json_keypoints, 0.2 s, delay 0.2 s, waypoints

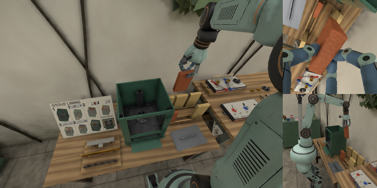R 456 -122 524, 14 0 -99, 99 1 14, 17, tips 0 -26 147, 7 9 142, -8 9 142. Base. Head -10 49. Camera 49 196 875, 64 -12 -76, -18 -98 0
{"arm": {"points": [439.8, -121.4, 643.0, 437.9, -121.9, 521.7, 474.1, -121.6, 526.6], "thumb": [0.0, -26.0, 146.6], "index": [7.5, 8.6, 142.3], "middle": [-7.6, 8.5, 142.4]}, "base": [0.0, 0.0, 0.000], "head": [-0.182, 0.858]}

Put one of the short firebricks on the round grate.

{"arm": {"points": [439.8, -57.5, 717.0, 450.8, -55.3, 597.1, 472.2, -55.3, 601.0], "thumb": [0.0, 6.0, 128.6], "index": [7.4, -12.4, 136.2], "middle": [-7.4, -11.5, 136.1]}, "base": [-0.3, -0.6, 0.000], "head": [-0.185, 0.857]}
